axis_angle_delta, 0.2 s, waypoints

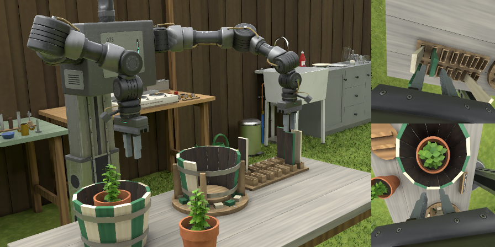R 460 -280 277, 1 0 -100, -100 0 -1, 30. L 554 546 203, -1 0 -100, -17 -99 0, 33. Base. Camera 1523 -1237 684, -64 73 -22, 76 65 -4

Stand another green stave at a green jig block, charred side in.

right position: -0.1 -0.2 0.0; rotation: 0.47 0.88 -0.10 0.1
left position: 0.1 -0.2 -3.0; rotation: 0.86 -0.49 -0.15 0.3
base: 0.1 0.0 0.0
